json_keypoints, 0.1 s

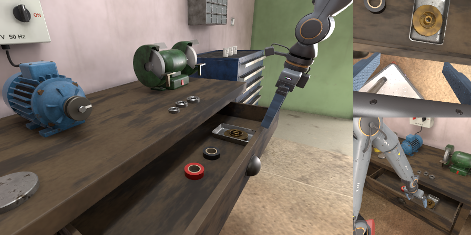R 410 256 145, 23 15 -96, 70 -71 5, 128. Camera -143 657 409, 91 -13 -39, -16 -99 -5
{"arm": {"points": [383.2, 237.7, 260.8, 358.5, 308.5, 141.5, 462.4, 203.5, 149.3]}}

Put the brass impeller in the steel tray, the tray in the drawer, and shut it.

{"arm": {"points": [360.8, 229.2, 244.3, 335.3, 300.3, 125.2, 439.3, 195.2, 132.2]}}
